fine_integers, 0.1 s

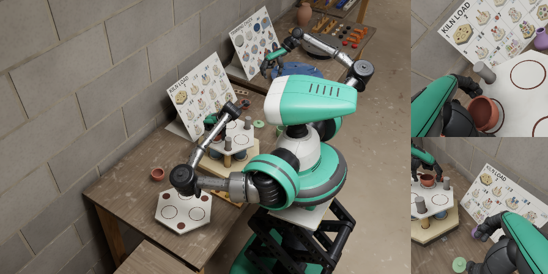R 375 -423 299, -17 30 -94, 86 50 0, 42, tips 15 18 125, 23 75 126, 6 75 125, -10 40 66, -21 39 59. L 436 -39 194, -1 0 -100, -97 26 1, 72, tips 15 -3 125, 24 -91 126, 6 -90 126, -10 -41 61, -22 -39 56. Base. Camera -230 993 1322, 42 -60 -68, -82 -57 -1
37526,-42314,29883,-14081,-24502,-2520,4177,1516,1840,12466,2326,7489,12585,604,7545,12517,-1020,4023,6598,-2146,3884,5939,43558,-3865,19416,19109,-24842,-127,7243,1503,-307,12454,2398,-9053,12553,632,-9047,12566,-1027,-4086,6137,-2155,-3893,5556,0,0,0

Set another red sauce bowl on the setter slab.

37527,-42308,29886,-14082,-24501,-2519,4177,1519,1846,12467,2324,7485,12587,603,7509,12514,-1030,4034,6539,-2114,3888,5941,43752,-3777,21381,19105,-24845,-124,8533,1506,365,12456,2397,-9724,12553,631,-9717,12566,-1031,-3978,6509,-2079,-3863,5795,-3,1,-1
